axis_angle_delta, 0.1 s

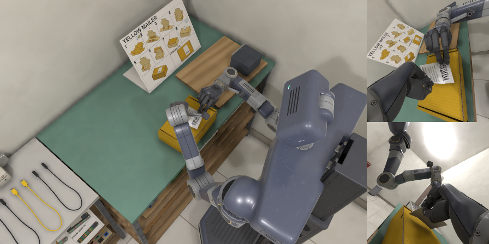R 425 -119 922, 6 87 -49, -8 49 87, 0, tips 15 37 123, 24 47 124, 6 50 124, -10 41 57, -22 42 51. L 469 -45 918, 0 0 -100, -55 84 0, 0, tips 13 -40 122, 22 -49 125, 4 -50 125, -12 -51 122, -27 -53 109. Base. Camera 47 529 2039, 31 -43 -85, -81 -59 0

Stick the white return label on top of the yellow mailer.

right position: 0.0 -0.1 -1.1; rotation: 0.32 -0.64 -0.70 0.8; thumb: 0.0 0.7 -0.2; index: -0.1 -0.4 -0.2; middle: -0.1 -0.2 -0.1; ring: 0.0 0.2 -0.1; little: 0.0 0.0 0.0
left position: -0.1 -1.1 -0.7; rotation: -0.79 -0.37 0.48 0.1; thumb: 0.1 -0.1 0.0; index: 0.0 -0.2 0.1; middle: 0.0 0.0 0.0; ring: 0.0 0.0 0.0; little: 0.0 -0.1 0.0
base: 0.0 0.0 0.0
